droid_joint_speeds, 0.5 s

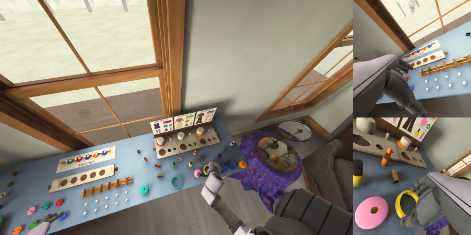R joints -32 -3 102 -42 -56 78, 237 -337 25, 0 0 -100, 49 -87 0, 66, tips 15 6 124, 24 87 125, 5 87 125, -11 40 61, -27 38 55. L joints -13 43 124 28 -68 24, 430 400 239, 0 0 -100, -100 0 0, 96, tips 15 12 123, 26 -105 124, 5 -106 125, -16 -106 122, -40 -102 103. Torso joints 584. Base. Camera 219 -43 908, 47 -35 -81, -59 -81 0

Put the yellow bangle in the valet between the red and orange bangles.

[0.36, -0.07, 0.19, 0.05, -0.53, -0.24, 0.47, 0.000, 0.000, 0.000, 0.000, 0.000, 0.000, 0.000, 0.000, 0.000, 0.000, 0.002, -0.007, 0.000, 0.002, -0.004, 0.00, 0.00, 0.00, 0.00, 0.00, 0.00, 0.00, 0.000, 0.000, 0.000, 0.000, 0.000, 0.000, 0.000, 0.000, 0.000, 0.000, 0.000, 0.000, 0.000, 0.000, 0.000, 0.000, 0.000, 0.000, 0.000]
